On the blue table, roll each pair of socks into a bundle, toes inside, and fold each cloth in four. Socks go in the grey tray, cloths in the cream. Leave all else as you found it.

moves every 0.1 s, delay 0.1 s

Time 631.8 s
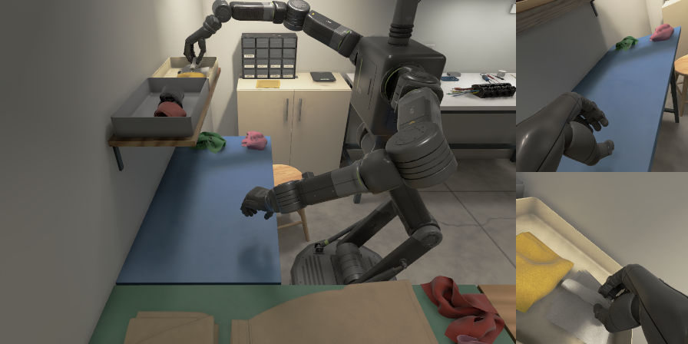C534 R435586588492600500400492497002t516542622i520558625m504559624r487556622l472558610e539546609 L502661436499596528572520433022t515472625i521435625m504434626r487434622l472432609e574575376

R490484499499500508500i500495498
R489485500500500508500
R489485500500500508500e499495496
R489484500500500508500t500506498i500495499
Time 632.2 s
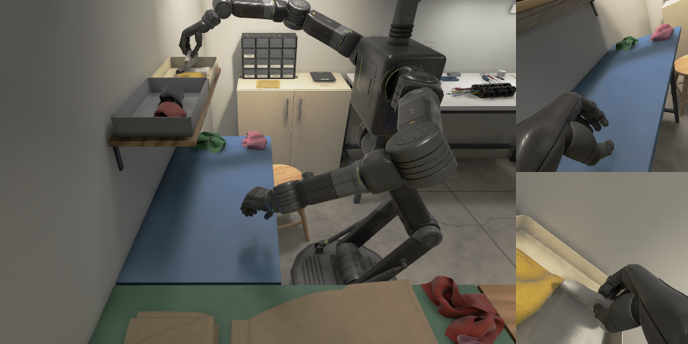C534 R430580587481598499402481497002t516542622i520558624m504559624r487556622l472558610e539546609 L502661436499596528572520433022t515472625i521435625m504434626r487434622l472432609e574575376

R489484499500500508500
R487488499499500508500
R483490499499500509500m500498500
R482492499500500509500t500507498
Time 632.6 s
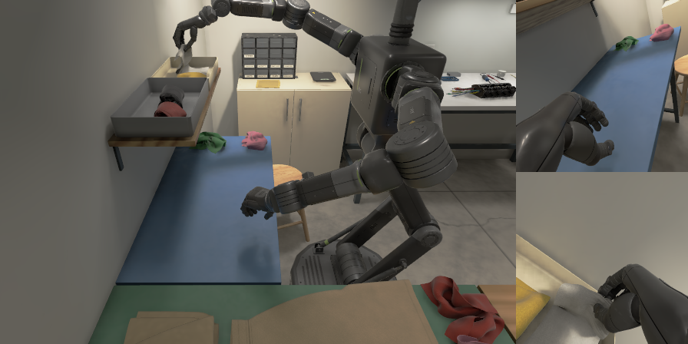C534 R423574587469595498405469497002t516542622i521558625m504559624r487556622l472558610e538545606 L502661436499596528572520433022t515472625i521435625m504434626r487434622l472432609e574575376

R483493499500500508500
R486496500500500506500i500494498m501497499r500499500l501499500
R489500500500500504500
R490503500500500503500t500507498l500498500
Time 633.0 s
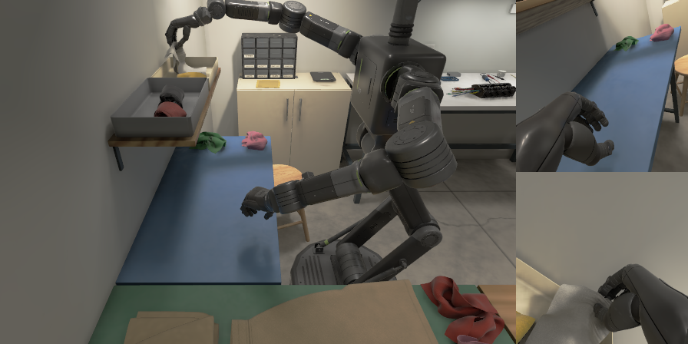C534 R416572586460592499408460497002t516542622i521559625m504559625r487556622l472558610e534547603 L502661436499596528572520433022t515472625i521435625m504434626r487434622l472432609e574575376

R491502500m500497499r500499500
R495501500500501501500
R499499501500501501500i500493498
R502499501500500501500t500508497m500496499
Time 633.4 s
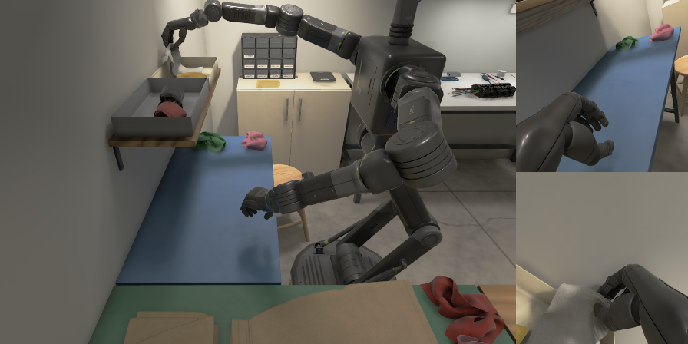C534 R412573586458591499409458498001t516542622i521559625m504559625r487554622l472556610e531550599 L502661436499596528572520433022t515472625i521435625m504434626r487434622l472432609e574575376

R502499501r500499500
hold
Ri499492497l500499500
hold
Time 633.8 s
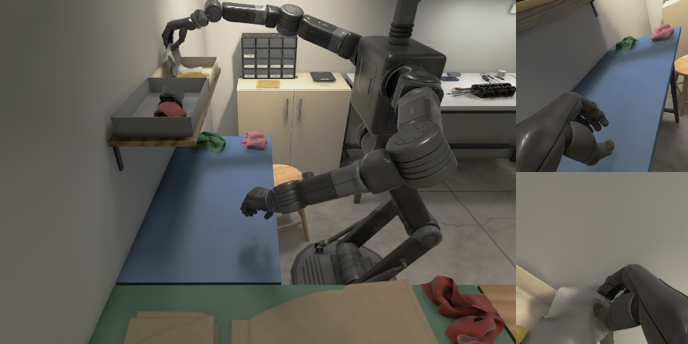C534 R412573586457590499410457498001t516542622i522559625m504558625r487554622l472556610e531550599 L502661436499596528572520433022t515472625i521435625m504434626r487434622l472432609e574575376

hold
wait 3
R508499501500500499500
R514501502
R517501503500500499500
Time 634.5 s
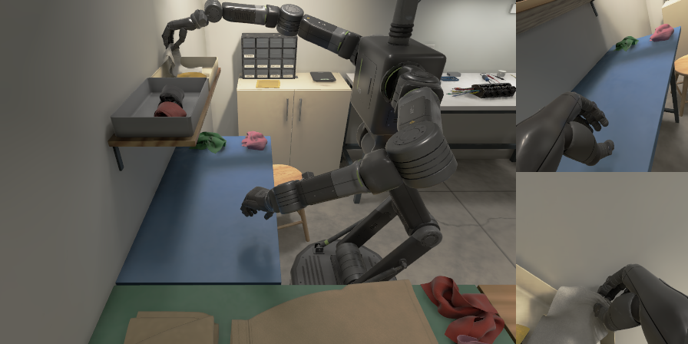C534 R412573586458591499409458498001t516542622i521559625m504558625r487553622l472555610e532550600 L502661436499596528572520433022t515472625i521435625m504434626r487434622l472432609e574575376

R518502502e511491515
R519504502e515490516
R520507502
R521508501
